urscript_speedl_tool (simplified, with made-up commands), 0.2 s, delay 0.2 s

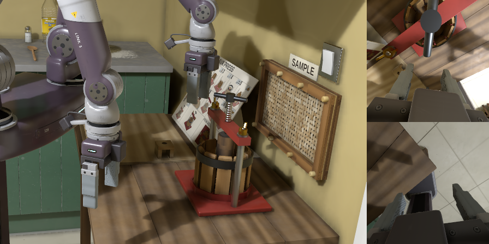R -136 482 923, 0 100 0, -27 0 -96, 94. L 65 360 1259, 0 100 0, -48 0 -87, 56. Base. Camera 624, 2 33 94, 100 -7 0

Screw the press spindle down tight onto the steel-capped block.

right: speedl(in_tool([0.000, 0.000, 0.000, 0.00, 0.00, 0.00]), a=5)
right: rq_move(0)
left: speedl(in_tool([-0.142, 0.052, -0.038, -0.02, 0.04, -0.20]), a=5)
left: rq_move(104)
set_base([0.000, 0.000, 0.00])
